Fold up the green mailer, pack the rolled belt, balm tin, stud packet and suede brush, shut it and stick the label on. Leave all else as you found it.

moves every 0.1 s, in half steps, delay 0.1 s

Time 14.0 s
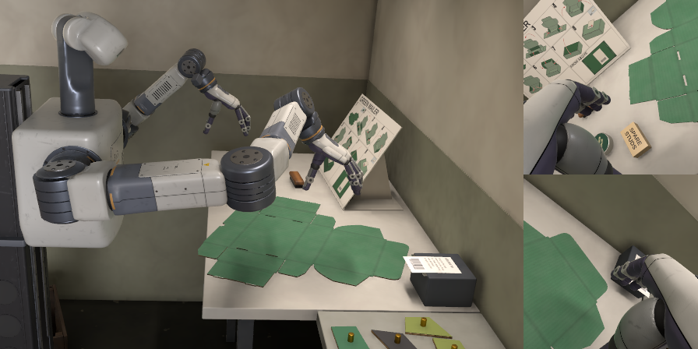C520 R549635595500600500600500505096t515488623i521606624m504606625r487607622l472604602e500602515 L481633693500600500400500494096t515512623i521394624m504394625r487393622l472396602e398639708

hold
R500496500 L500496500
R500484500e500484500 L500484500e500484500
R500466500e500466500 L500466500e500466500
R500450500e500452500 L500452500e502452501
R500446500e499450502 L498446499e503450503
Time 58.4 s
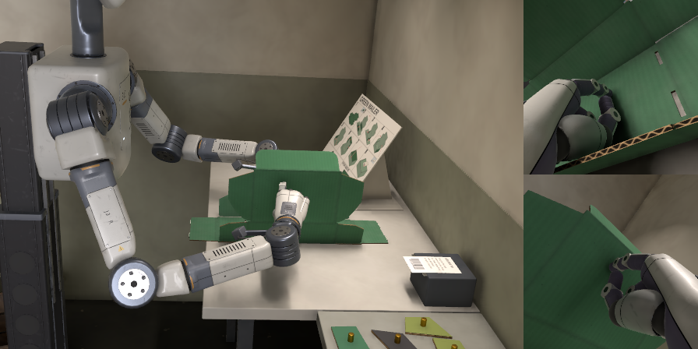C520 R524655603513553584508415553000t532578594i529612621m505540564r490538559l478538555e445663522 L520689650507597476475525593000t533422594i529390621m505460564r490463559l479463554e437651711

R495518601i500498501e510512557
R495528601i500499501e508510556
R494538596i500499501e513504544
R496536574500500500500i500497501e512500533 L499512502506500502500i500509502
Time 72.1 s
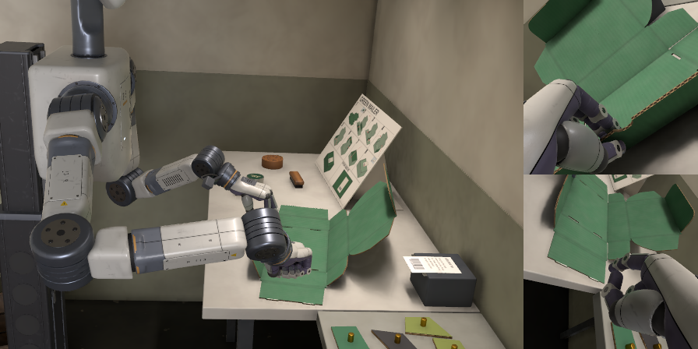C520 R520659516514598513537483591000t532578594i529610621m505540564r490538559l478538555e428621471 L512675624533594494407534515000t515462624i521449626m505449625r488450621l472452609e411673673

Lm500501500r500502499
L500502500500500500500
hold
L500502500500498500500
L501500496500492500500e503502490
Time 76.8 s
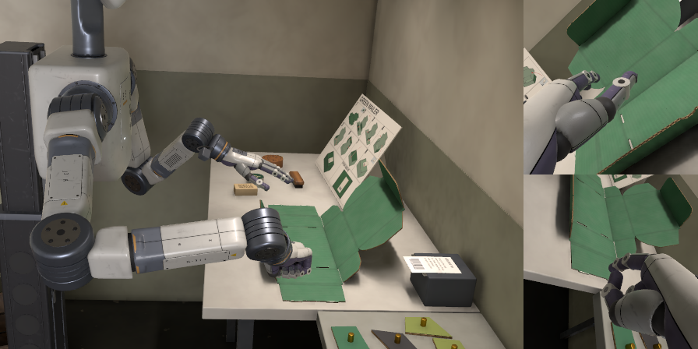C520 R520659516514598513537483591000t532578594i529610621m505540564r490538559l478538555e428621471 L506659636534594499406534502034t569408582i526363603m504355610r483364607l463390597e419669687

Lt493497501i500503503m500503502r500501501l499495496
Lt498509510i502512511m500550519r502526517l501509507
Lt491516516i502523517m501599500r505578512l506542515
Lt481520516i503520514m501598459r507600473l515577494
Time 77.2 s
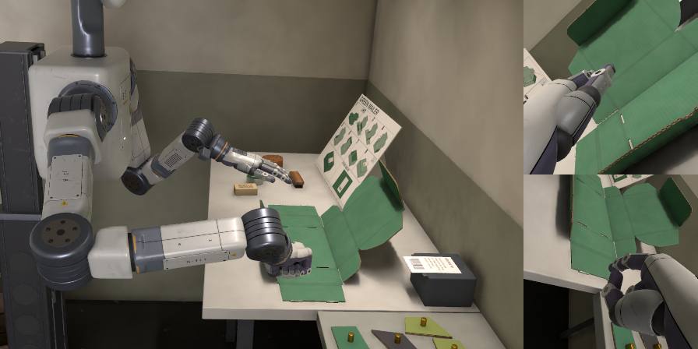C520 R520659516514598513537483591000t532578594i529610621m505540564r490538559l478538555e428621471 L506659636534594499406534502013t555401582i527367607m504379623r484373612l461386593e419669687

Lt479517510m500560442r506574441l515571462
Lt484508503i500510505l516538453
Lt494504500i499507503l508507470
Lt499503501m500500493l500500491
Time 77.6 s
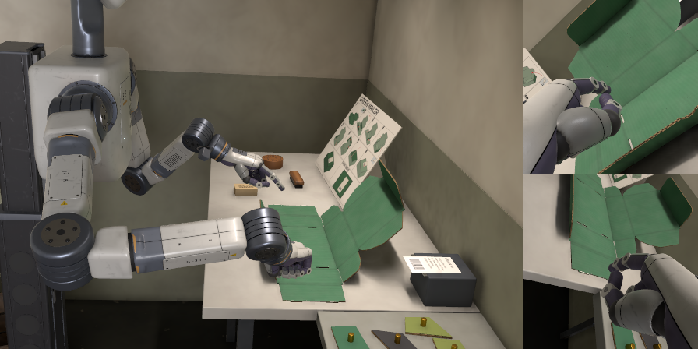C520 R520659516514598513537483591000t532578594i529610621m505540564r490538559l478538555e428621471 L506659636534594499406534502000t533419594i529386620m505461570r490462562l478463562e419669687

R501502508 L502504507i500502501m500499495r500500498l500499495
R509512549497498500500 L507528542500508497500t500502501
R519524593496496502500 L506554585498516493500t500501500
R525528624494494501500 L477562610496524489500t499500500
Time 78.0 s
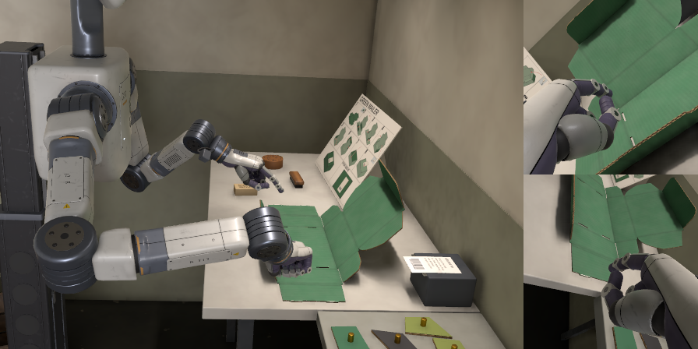C520 R521661522514598512536484592000t532578594i529610621m505540564r490538559l478538554e429622472 L507662641535594498406535505000t533422594i529390621m505460564r490462559l478462555e417668690

R526528627494494501500 L444552612496526486500
R522528621494496501500 L424544606496528486500
R523526614494496501500 L424540596497528487500e386346621
R524528616494496501500 L448546573497526487500e430374582
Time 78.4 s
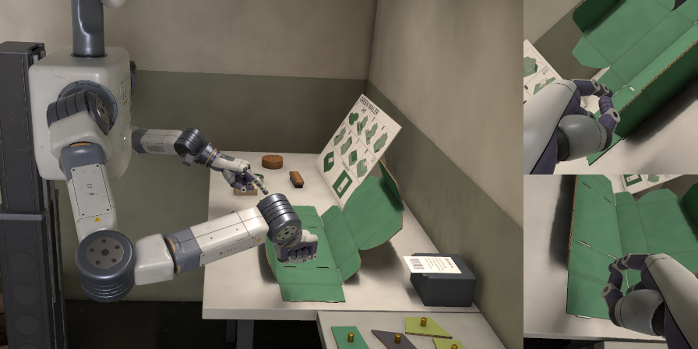C520 R526667546512599509533488594000t532578594i529610621m505540564r490538559l478538554e441633482 L496672663541590489412543520000t533422594i529390622m505460564r490462559l478462555e391649719

R526530620493496502500 L478556546498524490500e474430541
R525532624493496502500 L508556509498516493500
R525530624494494501500 L527540476
R525530624496494502500 L527522467
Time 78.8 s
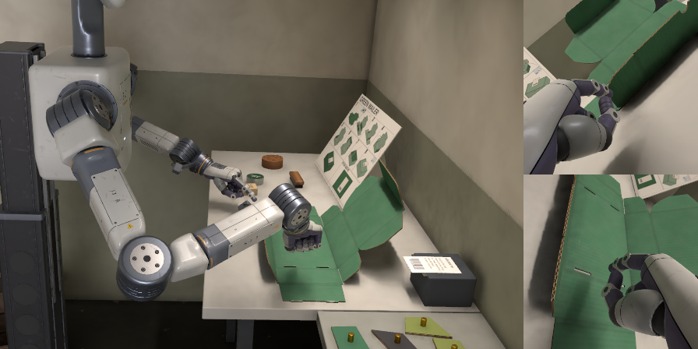C520 R531673571510599504530493595000t532578594i529610621m505540564r490538559l478538554e455641496 L493682670545587482418548532000t532422594i529390622m505460564r490462559l478462555e383633730

R523530620496496502500
R519536606494496501500 L503502497
R514544584
R509546549498498499500
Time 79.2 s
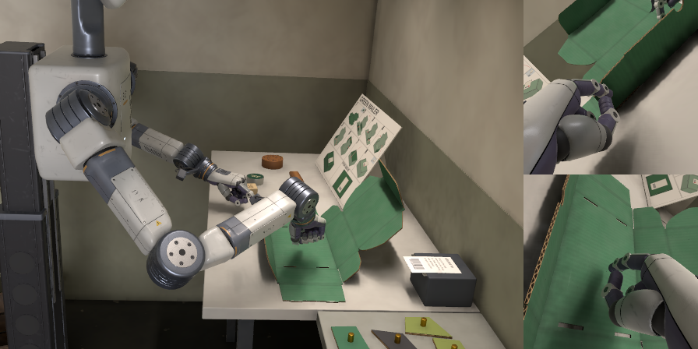C520 R535680593509600501527497596000t532578594i529610621m505540564r490538559l478538555e466646514 L496684666545587482419549532000t532422594i529390622m505460564r490462559l478462555e386638727

R505544519
R502530501 L514492499501502506500
Ri499499500 L534482499501502514500
L558474498504502524500e599474537
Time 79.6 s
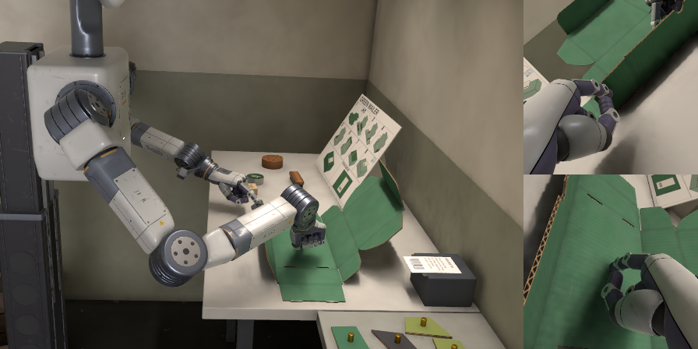C520 R536685598510599502526495596000t532578594i529612620m505540564r490538559l478538554e467648520 L497683666543588482418547533000t532422594i529390622m505460564r490462559l478462555e388638728

R500514500i500496502 L569468489505502532500e613490520
Ri500497502 L562462468506502536500e616510497
Ri500496502 L549462447508502535500i500498499
Ri500495502 L527466429507502532500
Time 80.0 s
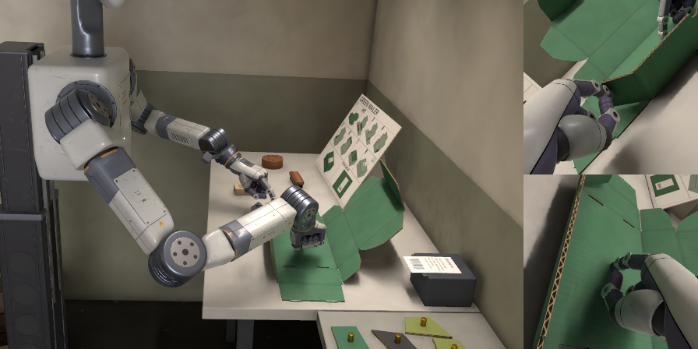C520 R536686598510599503526494596000t532578594i528613620m505540564r490538559l478538554e467648520 L508677662522596485410526535000t532422594i528392622m505460564r490462559l478462555e409636732

Ri501495502 L509474422507502529500i501497498
Ri501494502 L488488423505502525500i501497498
Ri501493502 L473500429505500522500
L467510445506500518500
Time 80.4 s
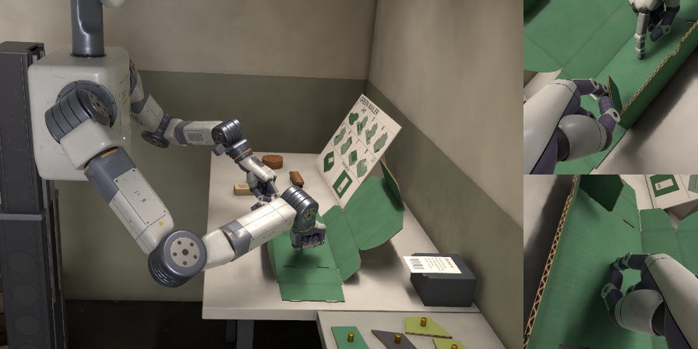C520 R536686598510599504526494596000t532578594i528613620m505540564r490538559l478538554e467648520 L508673648503599489407507536000t532422594i528390621m505460564r490462559l478462555e428644723

Ri501492503 L469516462504500514500i501500500
L480514481i501500500
L492508494502500504500
Ri501491503
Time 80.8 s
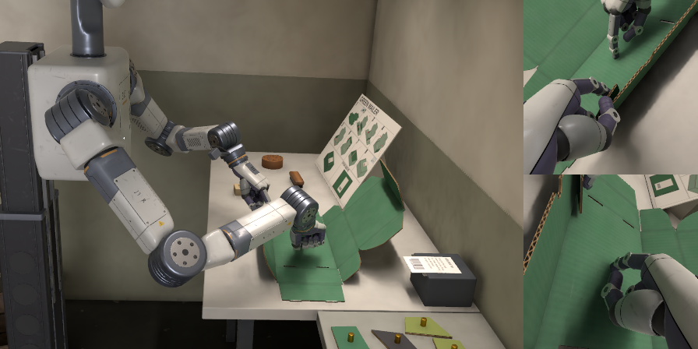C520 R536686598510599504526494596000t532578594i528612620m505540564r490538559l478538554e467648520 L502675641496600492407499536000t532422594i529389620m505460564r490462559l478462555e432648717

Ri501491503 L504500501i501501501
Ri501490503 L514490514498502496500
L532474534496500489500
Ri501490504 L537460546494500485500i500502501
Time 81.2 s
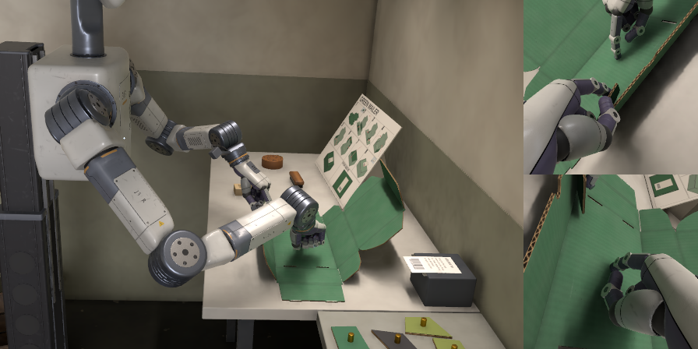C520 R536686598510599504527494596000t532578594i529612620m505540564r490538559l478538554e467648520 L504674642497600492407500537000t532422594i530389621m505460564r490462559l478462555e432648717

Ri501489504 L530454548495500483500
L520444545496500486500
L515440538496500489500i499500500
L534468546498504493500
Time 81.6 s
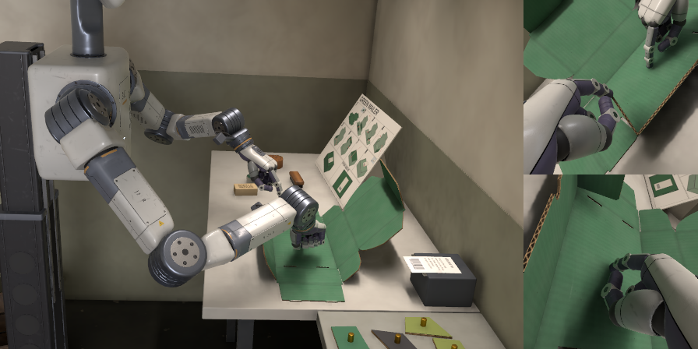C520 R536685598510599504527494596000t532578594i529611621m505540564r490538559l478538554e467648520 L510664652507599488407511536000t532422594i529391622m505460564r490462559l478462555e429641724

L562510561500508497500
Ri501489503 L583538573500510500500
L587544574499512502500
Ri501489503 L587544574499512502500
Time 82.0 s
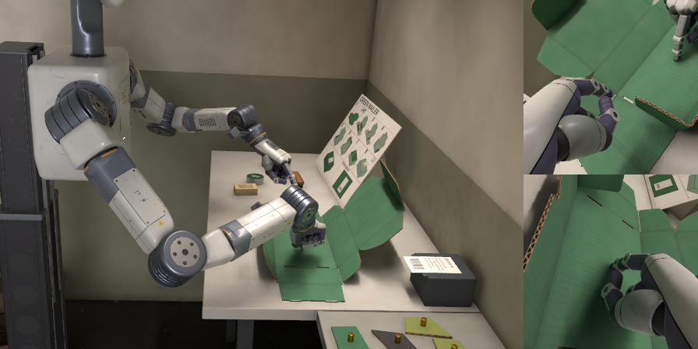C520 R536685598510599504527494596000t532578594i529611621m505540564r490538559l478538554e467648520 L522665664509599487410513541000t532422594i528390621m505460564r490462559l478462555e430636728

Ri501489503 L587544571500514500500
L591544569500518500500
L593544563500524500500
Ri501488504 L592540555499528502500
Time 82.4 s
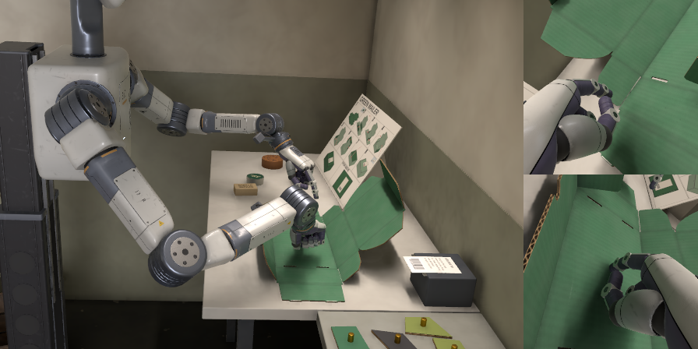C520 R536685599510599504527494596000t532578594i529610621m505540564r490538559l478538554e467648520 L539674678506599486415512551000t532422594i528390621m505460564r490462559l478462555e438635725

L587538545499532502500
L579532526502534501500
L569520492502540501500
L554508459500544503500
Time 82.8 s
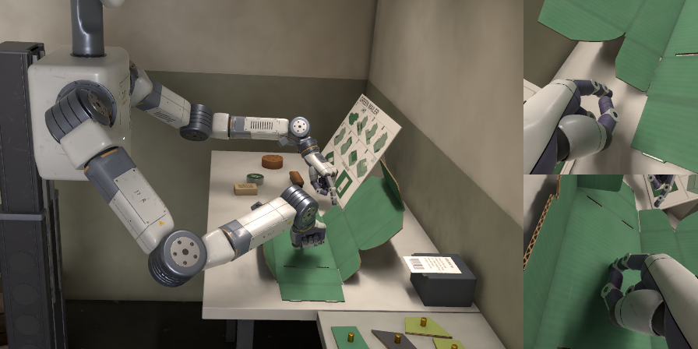C520 R536685599510599504527494596000t532578594i529610621m505540564r490538559l478538554e467648520 L556681685501599484429512569000t532422594i528390621m505460564r490462559l478462555e457634713

L526508446502532501500
L500512453502516501500
L475506477500504500500
L463492495497500500500
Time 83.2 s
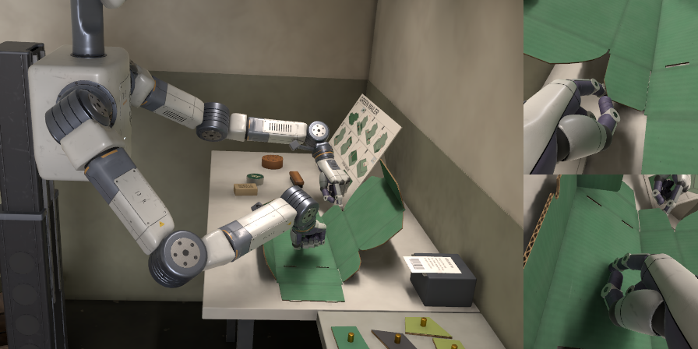C520 R536685598510599504527493596000t532578594i529611621m505540564r490538559l478538554e467648520 L560682675497599484443511581000t532422594i528390621m505460564r490462559l478462555e471629701

L449482499494500501500i501500500
Ri500488503 L441478490490500502500
L441480475489498501500
L445484460490498500500
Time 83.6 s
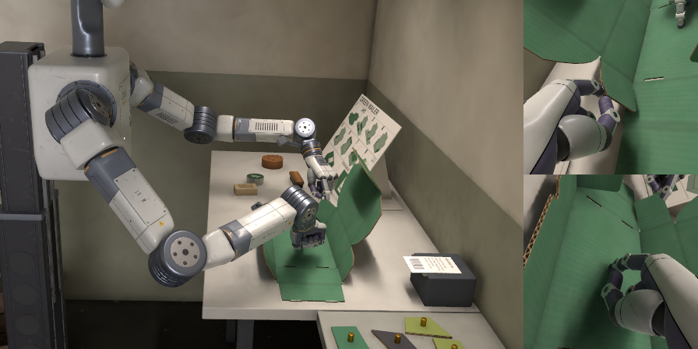C520 R536685599510599504527493596000t532578594i529610621m505540564r490538559l478538554e467648520 L549678674496598480443515581000t532422594i528390621m505460564r490462559l478462555e461634709

L455492445490498497500i502500500
L468500435490498497500e471522507
Ri500489503 L489508429491498498500i502500500e491518492
L505512427495498496500
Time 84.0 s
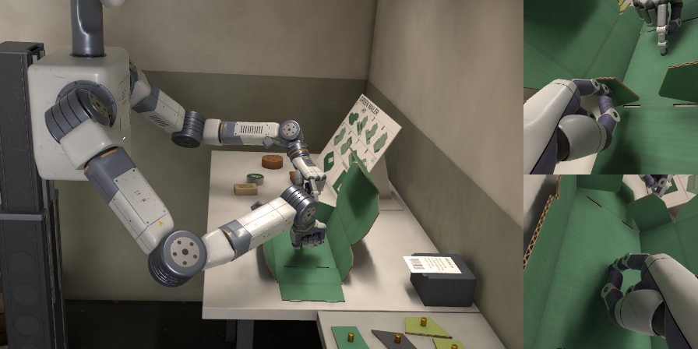C520 R536685599510599504527493596000t532578594i529609621m505540564r490538559l478538554e467648520 L541677663499596473441521578000t532422594i529391622m505460564r490462559l478462555e451639713

L519520433498496496500
L527530442498496496500
L529532459501496496500
L526526475501496496500i500499499
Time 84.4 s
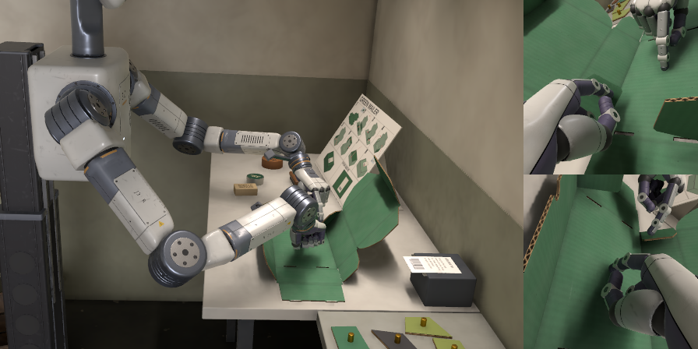C520 R536685599510599504527494596000t532578594i529610621m505540564r490538559l478538555e467648520 L545681650502596471440524576000t532422594i530391622m505460564r490462559l478462555e453643708

L516516487
hold
Li499499500
L499498504
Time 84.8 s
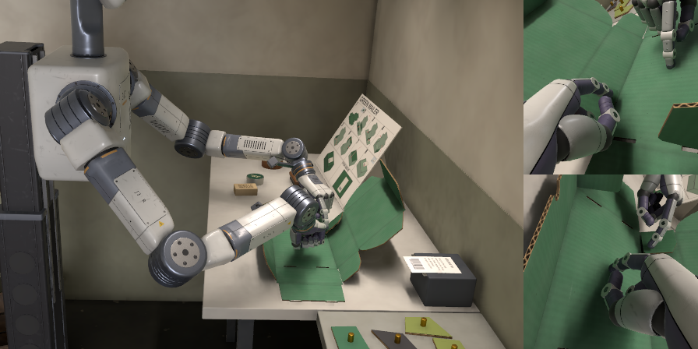C520 R536685599510599504527494596000t532578594i529610621m505540564r490538559l478538554e467648520 L547684647504596472439525576000t532422594i530391621m505460564r490462559l478462555e455644704

L486478517500502503500
L472456534499504504500
Ri500489504 L472440547499506504500i499500500
L478434549501504506500
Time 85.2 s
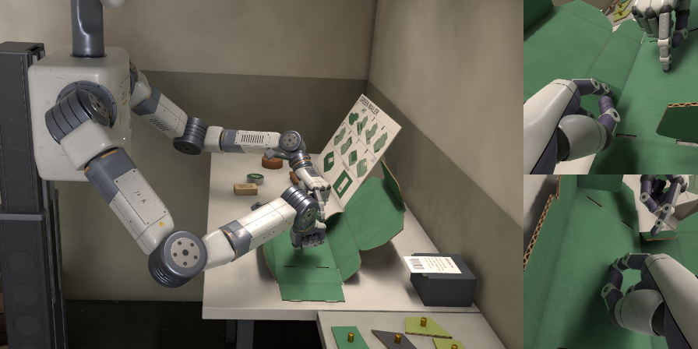C520 R536685599510599504526493596000t532578594i529610621m505540564r490538559l478538555e467648520 L543678652502596472440524577000t532422594i529390621m505460564r490462559l478462555e453643708

L489428542
L495430532502502504500
Ri500490503 L499454520
hold
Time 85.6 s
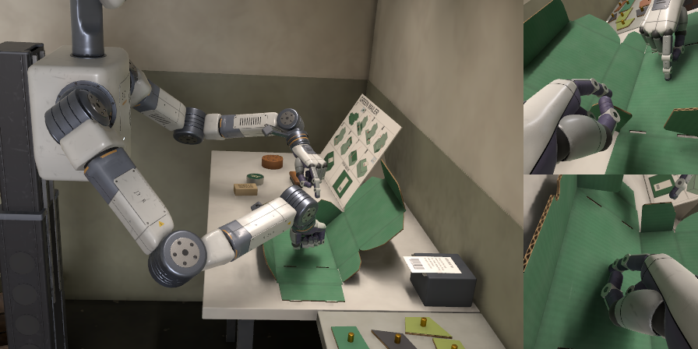C520 R536685598510599504526493596000t532578594i529610622m505540564r490538559l478538554e467648520 L541664659500596473441522578000t532422594i528390621m505460564r490462559l478462555e452637715

Ri500490503
hold
hold
Ri500491502
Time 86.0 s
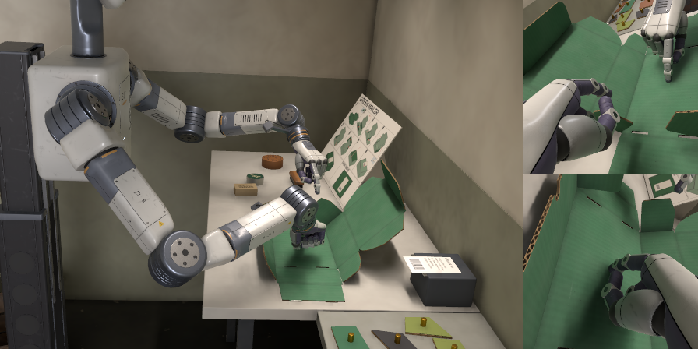C520 R536685598510599504526493596000t532578594i529610622m505540564r490538559l478538554e467648520 L541663660499596473441522578000t532422594i528390621m505460564r490462559l478462555e453636715

hold
Ri500490502 L503502500
Ri500490503
L503502500
Ri500489503
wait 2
Ri500489504 L494514542514512501500
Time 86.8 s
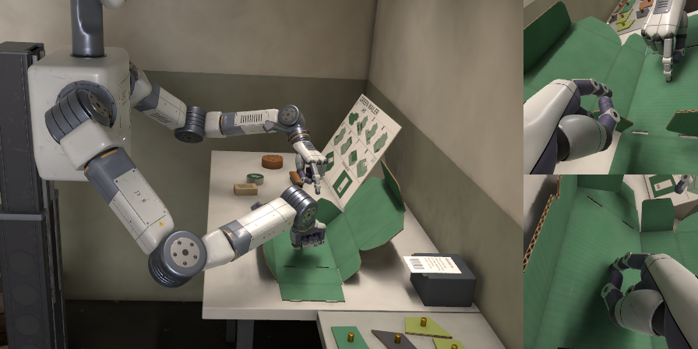C520 R536685599510599504526494596000t532578594i529610621m505540564r490538559l478538554e467648520 L541663660499596473441522578000t532422594i528390621m505460564r490462559l478462555e453636715

Ri500488504 L489528584529524503500
Ri500488504 L484534608537528505500
Ri500489504 L483534610540530504500
L481534609540530504500
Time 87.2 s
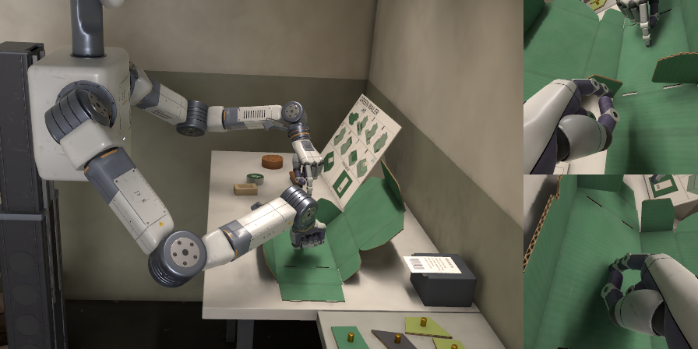C520 R536685599510599504526494596000t532578594i529610621m505540564r490538559l478538555e467648520 L538668677494600492454504588000t532422594i528390621m505460564r490462559l478462555e453632718

L482534607539528503500
Ri500490503 L483538597535526505500
Ri500491503 L486540584530522504500
L492542548519514502500
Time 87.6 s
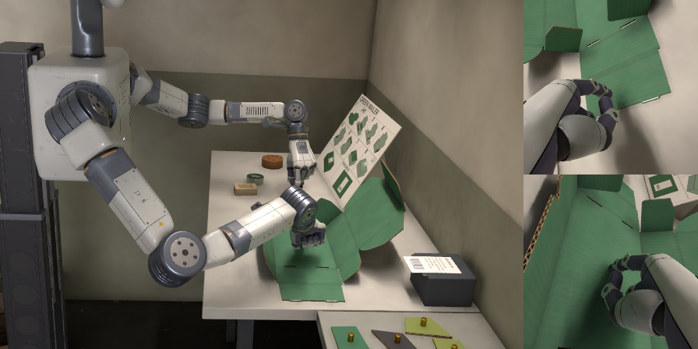C520 R536685598510599504526493596000t532578594i529610622m505540564r490538559l478538554e467648520 L534675698493598519472480594000t532422594i528390621m505460564r490462559l478462555e454627721

L499536514
Ri500491502 L502526491503502500500
Ri500492502 L503514484e501500498
Ri500491502 L503508484
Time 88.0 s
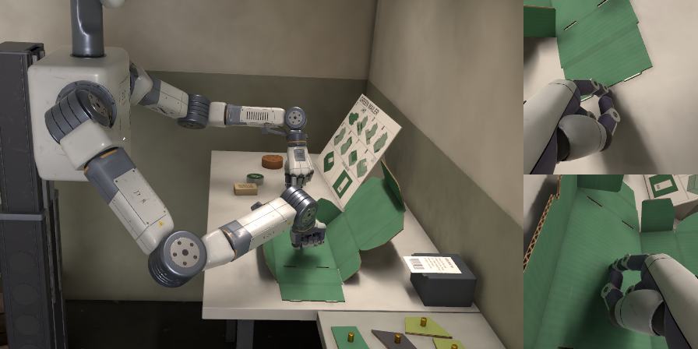C520 R536685598510599504526494596000t532578594i529610621m505540564r490538559l478538555e467648520 L533681702494597525476475594000t532422594i528390621m505460564r490462559l478462555e454627721

R500514497i500490503 L502514488499500502500i501499500
R498514499 L501520493488500498500
L498526499475500495500i501497499
R498516499i501491503 L499532504468500492500i502495498
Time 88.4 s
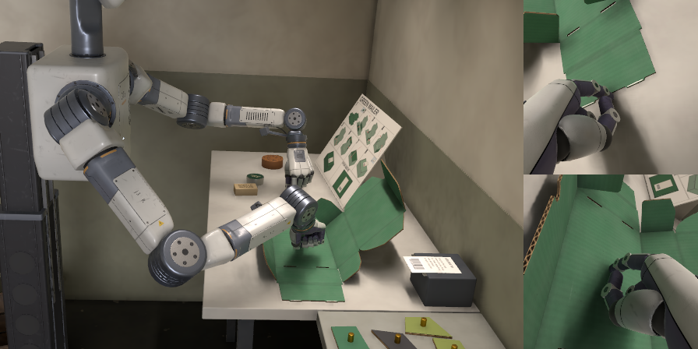C520 R536685599510599504526494596000t532578594i528609621m505540564r490538559l478538554e467648520 L533682700496598519476481595000t532422594i528394623m505460564r490462559l478462555e454627721

L499534504465500492500
R500516497 L499534502464500491500i502493498
L498534499464500491500i502493498
L500534497464500491500i502492497
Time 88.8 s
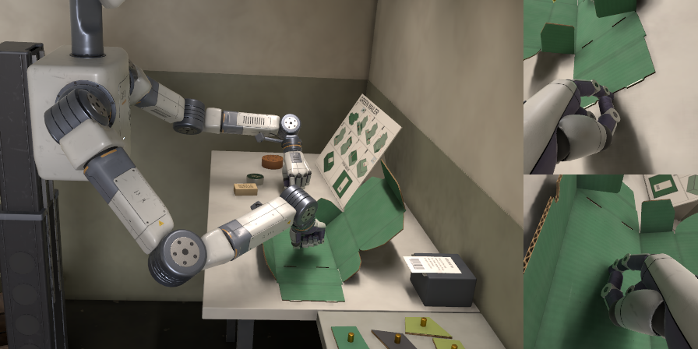C520 R536685599510599504527493596000t532578594i528608622m505540564r490538559l478538554e467648520 L533686700502600492475508597000t532422594i528394623m505460564r490462559l478462555e451631720

Ri501493502 L501534496465500492500
Ri501494502 L501530493468500492500
L502524491472502493500i502491496
Ri501495501 L503516490478502495500i502491496
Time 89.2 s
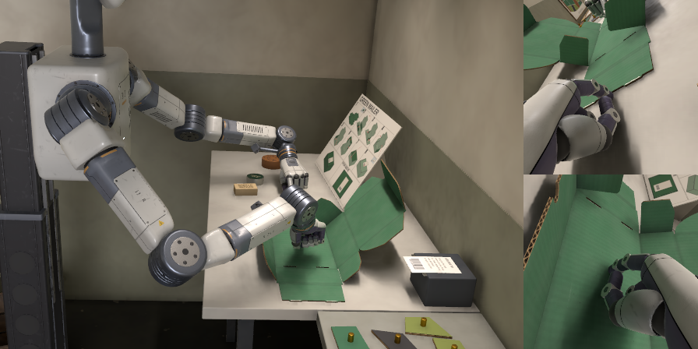C520 R536685599510599504527493596000t532578594i529608622m505540564r490538559l478538554e467648520 L533690700509594468476534591000t532422594i528393622m505460564r490462559l478462555e452635716

L503508490483502496500
Ri501496501 L503502490485500496500i503492497
Ri501495502 L503498490488500498500
R498516493 L504494485
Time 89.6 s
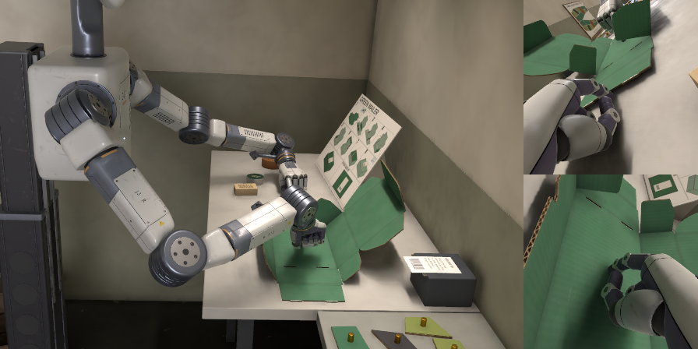C520 R536685599510599504526493596000t532578594i529608622m505540564r490538559l478538554e467648520 L533691699512589456478546586000t532422594i528393622m505460564r490462559l478462555e456636713

Ri501496502 L505488481i503491497
R498518493i501497501 L506472477503500500500i503490496
Ri501497501 L504452480504500501500i501495498
R498516496 L501432470507500501500i500496498e462498534
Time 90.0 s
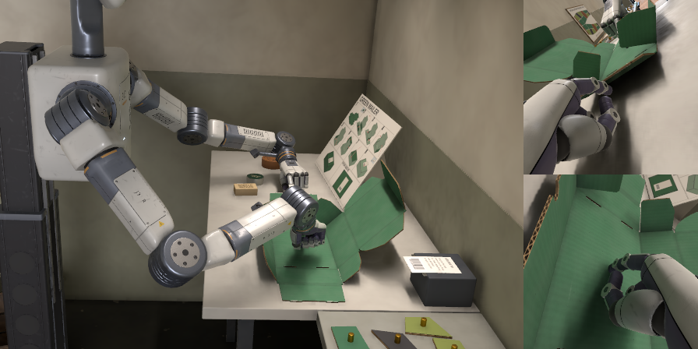C520 R536685598510599504526493596000t532578594i529609622m505540564r490538559l478538554e467648520 L534687696511589455478546586000t532422594i531385619m505460564r490462559l478462555e454637713

L503428461509500502500e468492533
L501450470
Ri500496501 L503480487i500499500
Li499500500
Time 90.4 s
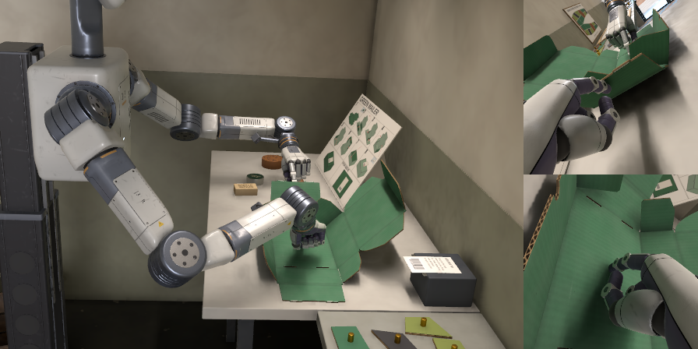C520 R536685598510599504526493596000t532578594i529610621m505540564r490538559l478538554e467648520 L534675690511591459478542588000t532422594i530383618m505460564r490462559l478462555e448636719

Li499501501
L502502501i499502501
Li499502501
Ri500495502 Li499502501
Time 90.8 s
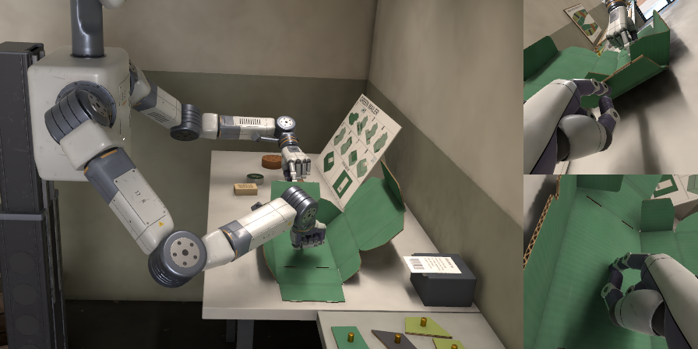C520 R536685598510599504526494596000t532578594i529610621m505540564r490538559l478538555e467648520 L534675690511591459478542588000t532422594i530386620m505460564r490462559l478462555e448636719

L502488488503500503500i499502500
L502464463509500502500
L504446441513500503500i500501500
L504446431512500504500i500502500
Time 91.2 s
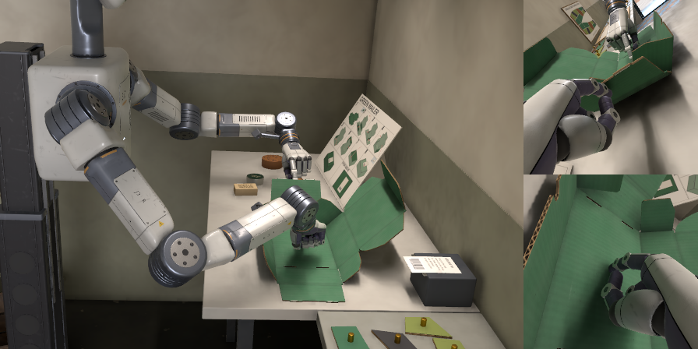C520 R536685598510599504526494596000t532578594i529609621m505540564r490538559l478538555e467648520 L534670686510592462477539589000t532422594i528389621m505460564r490462559l478462555e447635720

L506454430507498504500
L504468429
L504478431500500500500i500501500
L506486433
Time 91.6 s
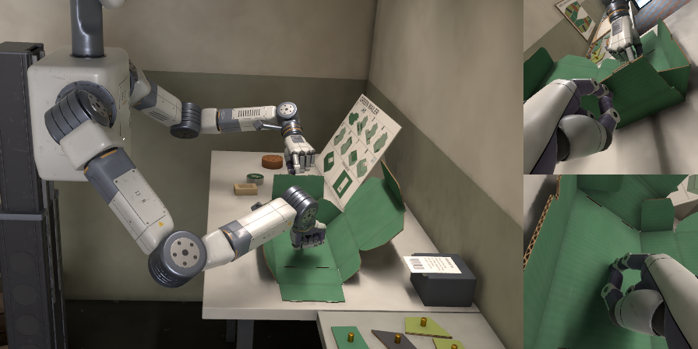C520 R536685598510599504526494596000t532578594i529610621m505540564r490538559l478538554e467648520 L534662672508594467476534591000t532422594i528393622m505460564r490462559l478462555e448635720

L505492437
L505498440i501498500e511504486
L504502457
Ri499495502 L504502480i501497500
